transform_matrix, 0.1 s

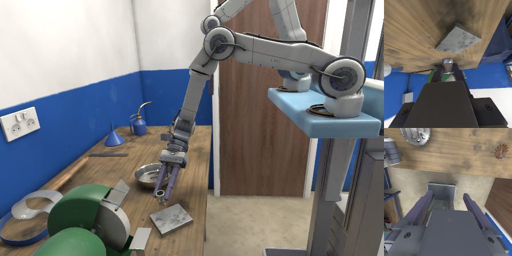R 628 -89 1220, 0 0 -100, 0 -100 0, 80. L 771 295 980, 22 76 -61, -96 28 1, 26. Camera 602 857 1379, 11 -94 -32, -99 -10 -5
right matrix: 1.000 0.000 0.000 0.628 0.000 -1.000 0.000 -0.089 0.000 0.000 -1.000 1.220; gripper: 0.080
left matrix: -0.181 -0.960 0.215 0.771 -0.587 0.281 0.760 0.295 -0.789 0.011 -0.614 0.980; gripper: 0.026

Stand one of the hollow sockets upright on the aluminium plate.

right matrix: 1.000 0.000 0.000 0.627 0.000 -1.000 0.000 -0.089 0.000 0.000 -1.000 1.221
left matrix: -0.130 -0.965 0.229 0.771 -0.489 0.263 0.832 0.304 -0.863 -0.004 -0.506 0.961; gripper: 0.000
